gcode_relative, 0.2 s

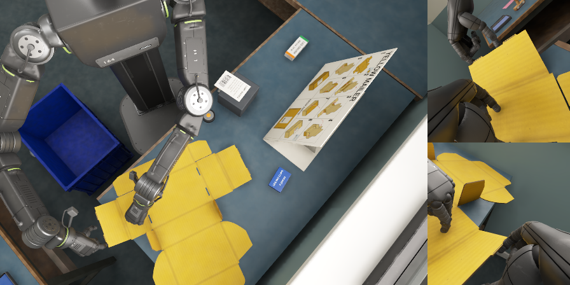R 567 -330 49, -18 23 -96, 95 30 -10, 33, tips 13 8 105, 11 71 105, 5 36 62, -8 34 56, -18 33 50. L 544 -196 15, 0 -1 -100, -46 89 -1, 32, tips 13 -7 104, 12 -68 105, 5 -37 63, -8 -34 55, -18 -33 50. Base. Camera 674 27 1045, -24 11 -96, 41 91 1

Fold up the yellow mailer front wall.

T1 G91 G1 X0.0 Y7.2 Z6.3 A-2.8 B-1.2 C0.1 S32.6
T2 G91 G1 X0.0 Y0.3 Z0.0 A0.0 B0.0 C0.0 S33.3
T2 M100 (index) 1.6 -2.2 -0.3
M100 (base) 0.0 0.1 0.1
